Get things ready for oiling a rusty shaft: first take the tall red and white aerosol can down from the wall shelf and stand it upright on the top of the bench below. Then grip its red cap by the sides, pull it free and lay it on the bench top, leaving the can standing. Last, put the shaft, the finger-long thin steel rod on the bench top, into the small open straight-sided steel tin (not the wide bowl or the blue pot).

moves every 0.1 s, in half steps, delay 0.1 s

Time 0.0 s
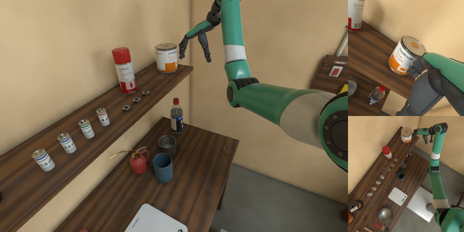C538 R522573462500600500411500546119t521486652i530630654m506630655

hold
R501496492500502504500t500506501i500494501m500494500
R502492480501504510500t500511501i500489501m500488500
R502486464500508518500t500511501i500487500m500488500
R501482448497512526500t500505500i500496500m500501500
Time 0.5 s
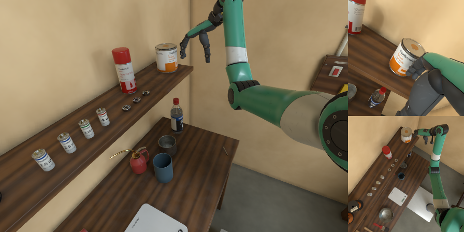C538 R522572459494600501413495548105t521495653i530620655m506621654

R500478438497514530500t500508501i500497501m500498500
R497476433495516532500t500502500i500497500m500496500
R493476435491516533500t500503500i500497500m500495500
R486476438489516533500i500498499m500495500
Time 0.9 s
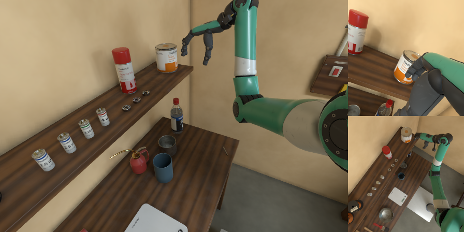C538 R521567446472596501422477559093t522502654i530614655m506617655

R480478442487516533500t500507500i500497500m500497500
R474480445485516533500t500517501i500491501m500494500
R467480452481516530500t500499500i500501500m500499500
R458482457479514528500
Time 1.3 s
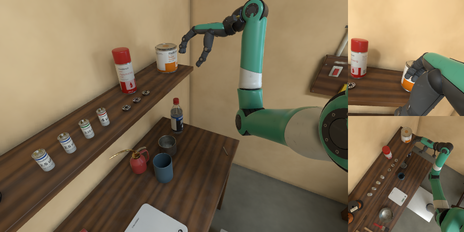C538 R515562433450586497438466571077t522512654i530608655m506612655

R452484463477512528500
R445486470475512526500
R438488479472512521500
R431490487470510519500
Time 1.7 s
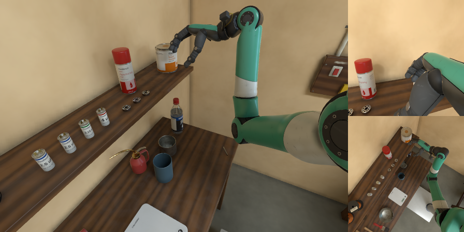C538 R503558425433574488452469582089t521503654i530613655m506613655

R426492494468508519500
R423494502468506517500
R425496508469504513500
R426498512469504511500
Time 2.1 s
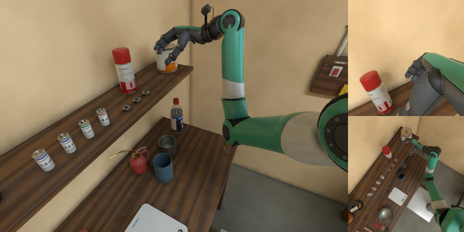C538 R486555424424560475460486590089t521503654i530613655m506613655

R438498512475502509500
R457500510483502506500
R477500506490502503500
R490500503
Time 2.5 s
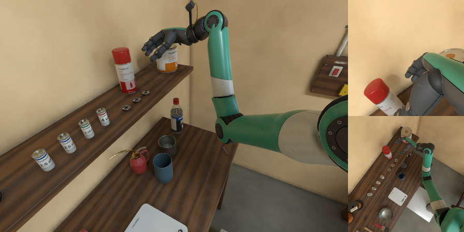C538 R474555426421551467461500592089t521503654i530613655m506613655

hold
hold
R500500498t500499500m500499500
R488510495t500500499m500499500
R475524491t500505500i500496500m500498500
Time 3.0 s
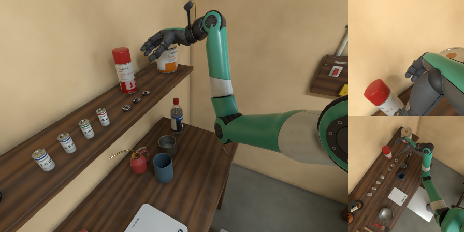C538 R473555426420550466461500592089t521503654i530613655m506613655

R457536488t500501500i500498500m500498500
R448538482502500502500t500504500i500498500
R444532480t500512500i500493500m500495499
R446520478t500503500i500498500m500499500
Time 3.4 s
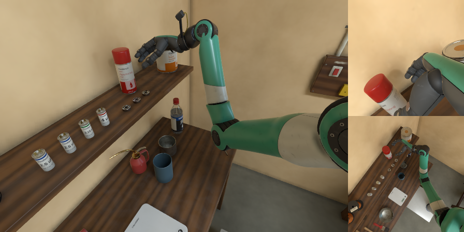C538 R465562423420550467461500592085t521506653i530611655m506611655

R448512479t500497500
R452508481
R459504484
R469502487i500501500
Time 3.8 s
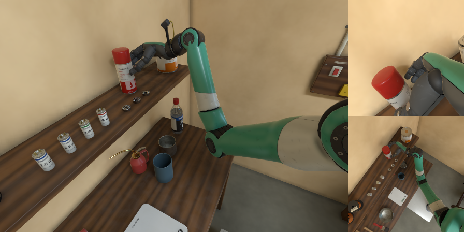C538 R453565418420550467461499592081t521508653i530608655m506609655

R483500490
hold
hold
R500500500
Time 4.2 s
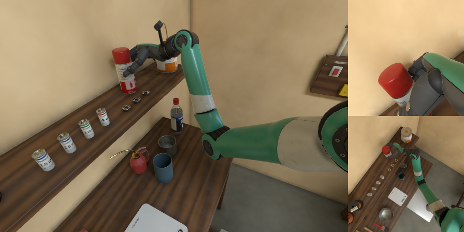C538 R449566416420550467461499592082t521507653i530609655m506609655

Rt500502500i500497500m500497500
Rt500508500i500492500m500492500
Rt500512500i500488500m500488500
Rt500511500i500488500m500488500
Rt500510500i500488500m500488500
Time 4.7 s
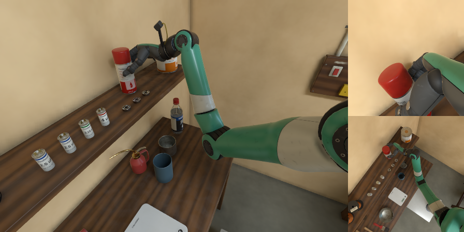C538 R449566416420550467461499592063t521515653i530599655m506600655

Rt500503500i500498500m500500499
Rt501516498i500493498m500498498
Rt502528495i500486497m500494497
R500498500t502529494i500483497m500491498
R500488500t502531494i499479497m500487498
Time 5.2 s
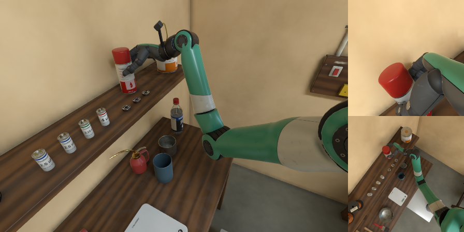C538 R449566416420550467461499592059t522518653i530597654m506598654

R500474500
R500464500
R500460500i500479496
R500464500
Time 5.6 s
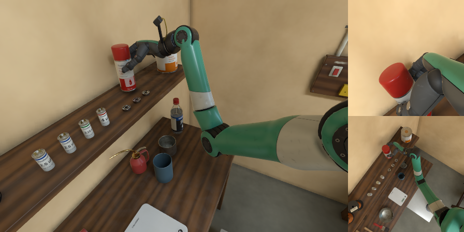C538 R449561416420550467461499592058t521518653i529596655m505598654

R502472500
R502484500
hold
hold
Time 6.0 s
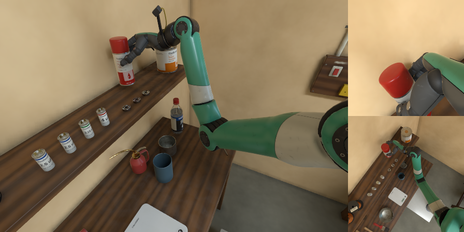C538 R449556417420550467461499592058t521518653i529596655m505597654

R513494493
R528488485
R549484475500498500500
R564480466
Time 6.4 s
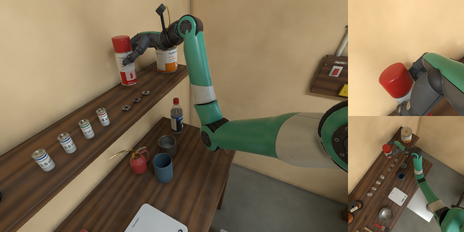C538 R453554414420550467461499592058t521518653i529596655m505597654

R579478458500496500500
R587480453
R592486451498496498500
R592494449498494498500
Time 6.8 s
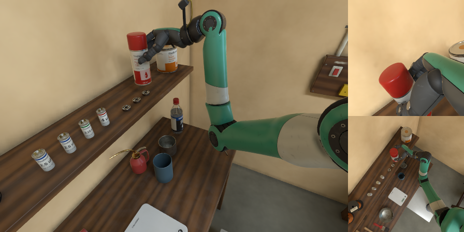C538 R471550405420550466460499592058t521518653i529596655m505597654

R594504451498492500500
R591518453
R585536457500494498500
R575554459500492498500
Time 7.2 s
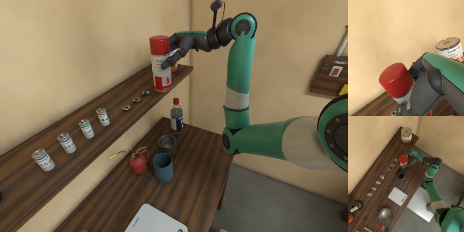C538 R491553394421549464458499591058t521518653i529596655m505597654

R562574468498492500500
R545588476498492500500
R530598485
R519602490498494498500
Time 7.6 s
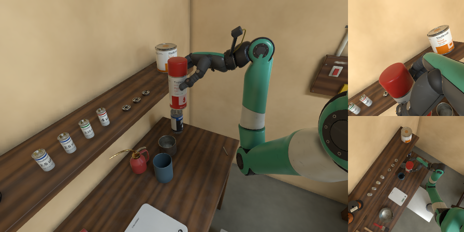C538 R503570388423549460454499589058t521518653i529596655m505597654

R511604493500494498500
R509604495500496498500
R509604493500496500500
R509604493500496500500
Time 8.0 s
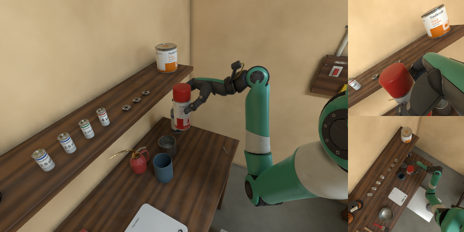C538 R506593386424550458451500587058t521518653i529596655m505597654

R507604493
R507602491500498498500
R507602491
R507602491498498498500
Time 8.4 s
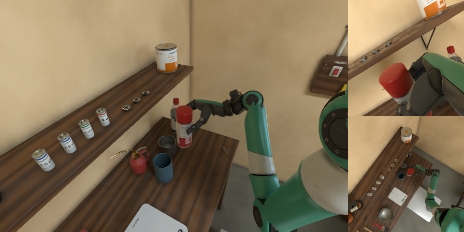C538 R507617384425550456449499586058t521518653i529596655m505597654

R507604489
R507604489500498500500
R507602489
R505598488500498498500
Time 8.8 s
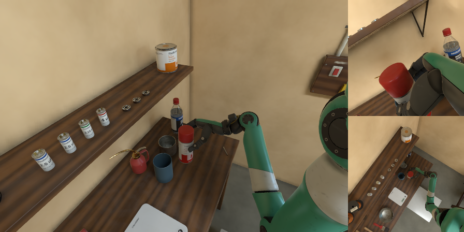C538 R509640381426549454447500585058t521518653i529596655m505597654

R505590488500498498500
R505576490
R505554492
R503534494
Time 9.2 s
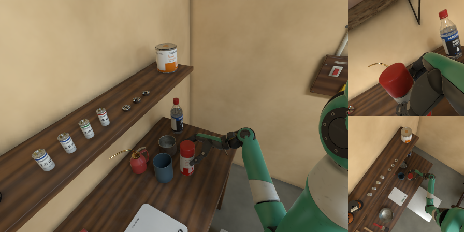C538 R510659379427549453446500584058t521518653i529596655m505597654

R500516498
R500504500
hold
hold
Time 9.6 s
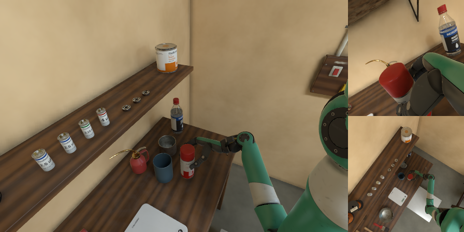C538 R510662379427550453446500584058t521518653i529596655m505597654

hold
R500514500
R500530500
R500534500
R502532500
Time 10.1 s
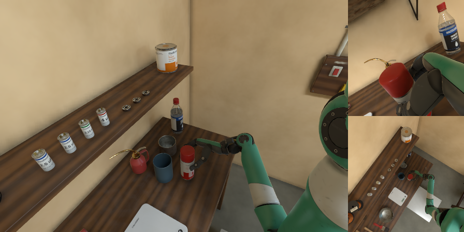C538 R510666379427550453446500584058t521518653i529596655m505597654

R502524500
R500516500
R500510500
hold
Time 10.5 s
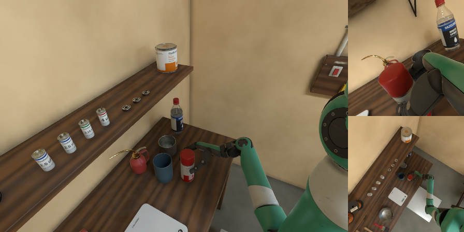C538 R510671379427550453446500584058t522518653i530596655m506597654

hold
R500504500t500516498i499490499m500494499
Rt499500500i500499500m500499500
R500502500t500499500i500501500m500501500
Rt500499500i500502500m500502500
Rt500499500i500502500m500503500
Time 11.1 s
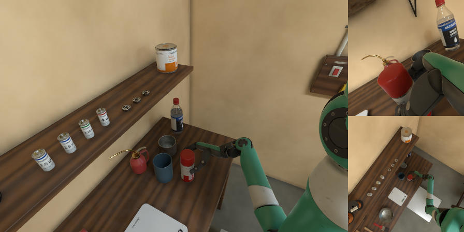C538 R510671379427550454446500584062t523515653i530597655m506598654

Rt500499500i500503500m500503500
R500498500501498494500t499493500i500508500m500508500
R500494500503498488500t499492500i500509500
R498488502506498483500t499495500m500505500
R496484500506496477500
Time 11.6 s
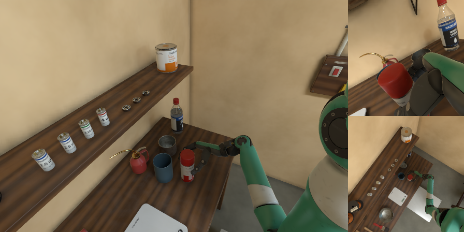C538 R510671379430555454446502584078t522508654i530606655m506607654

R496484502507496473500
R498484502507498473500t500501500
R498482502507496475500
R496482502509496475500
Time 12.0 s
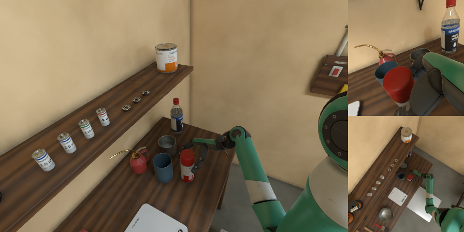C538 R510668379444570455445509583079t521508653i530608655m506607654

R496484500509496473500
R496484500507496473500
R496486502507496473500
R496486502507496473500
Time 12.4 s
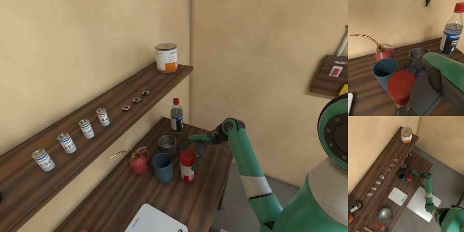C538 R510665379461582459445515582079t521508653i530608655m506607654

R494484501507496475500
R494486499506498477500
R496490500506498481500
R498494500503498486500
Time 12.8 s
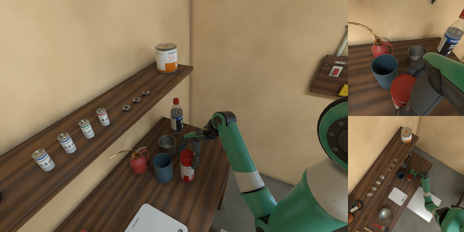C538 R510662379479590463447522582079t521508653i530608655m506607654

R500496500
hold
hold
hold
Rt500505500i499495500m500494500
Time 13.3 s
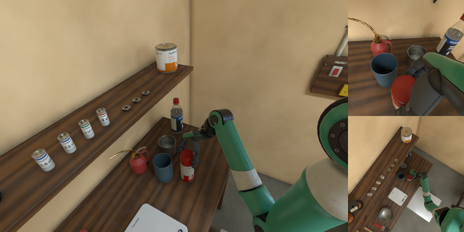C538 R510662379483591463447523582079t521508653i530608655m506607654

Rt500510500i499489500m500489500
Rt500511500i500488500m500488500
Rt500501500i500501500m500502500
Rt500509499i500498499m500502499
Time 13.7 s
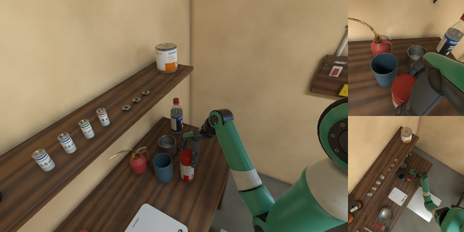C538 R510662380483591463447523582063t522515654i530598655m506598655

Rt501522498i500489499m500498499
Rt502529495i500483498m500492498
Ri499482498
Rt502531493i499475496m500486498
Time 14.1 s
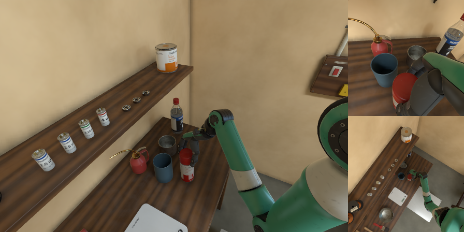C538 R510662380483591463447523582060t522519653i530600655m506599654

Rt502531493
R500504500498498498500m501487498
R500508498496498496500
R500512496494500495500m501489498
